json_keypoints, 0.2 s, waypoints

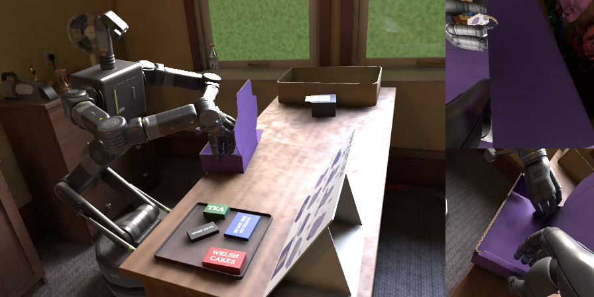R 585 -119 848, 0 -12 -99, -3 99 -12, 28, tips 15 26 124, 21 69 125, 4 69 125, -13 70 121, -27 73 109. L 597 89 817, 71 33 -63, -49 87 -9, 0, tips 12 -41 123, 21 -52 126, 3 -53 124, -12 -53 121, -27 -49 109. Base. Camera 1155 -1167 1446, -42 80 -43, 90 41 -12
{"right": {"points": [584.5, -105.1, 967.6, 585.7, -143.3, 851.4, 584.1, -95.5, 845.6], "thumb": [15.3, 26.0, 123.7], "index": [21.1, 69.1, 125.1], "middle": [3.6, 69.3, 124.7], "ring": [-12.6, 70.2, 121.5], "little": [-27.0, 73.0, 109.2]}, "left": {"points": [512.8, 48.9, 892.3, 592.6, 97.3, 816.3, 602.4, 80.0, 818.2], "thumb": [12.0, -40.8, 123.4], "index": [20.9, -52.2, 126.1], "middle": [3.0, -52.7, 124.4], "ring": [-11.9, -53.1, 120.8], "little": [-27.4, -48.9, 109.3]}, "base": [0.0, 0.0, 0.000]}

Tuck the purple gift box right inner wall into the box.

{"right": {"points": [584.4, -90.7, 931.2, 585.7, -138.3, 818.1, 584.1, -87.9, 808.5], "thumb": [15.2, 23.5, 124.0], "index": [21.1, 70.2, 125.2], "middle": [3.7, 69.8, 124.7], "ring": [-12.6, 70.6, 121.5], "little": [-27.1, 72.8, 109.2]}, "left": {"points": [511.7, 48.6, 883.4, 590.2, 96.7, 805.7, 600.0, 79.3, 807.4], "thumb": [20.1, -75.8, 104.4], "index": [18.6, -28.3, 114.2], "middle": [4.4, -44.3, 119.6], "ring": [-11.5, -50.0, 119.6], "little": [-27.9, -48.5, 109.2]}, "base": [0.1, -0.1, 0.000]}
